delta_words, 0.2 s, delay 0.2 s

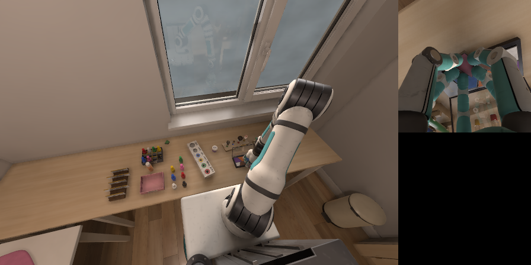R 358 861 421, 0 100 0, -39 0 92, 20, tips 0 -18 145, 19 -6 145, 12 14 145, -13 13 144, -17 -3 145. Base. Camera 908, 0 77 63, 100 0 0

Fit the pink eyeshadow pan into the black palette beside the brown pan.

R left 2 away 11 ccw 35 close 15t500504498i492503496m494494496r506496496l508501496 B500500500
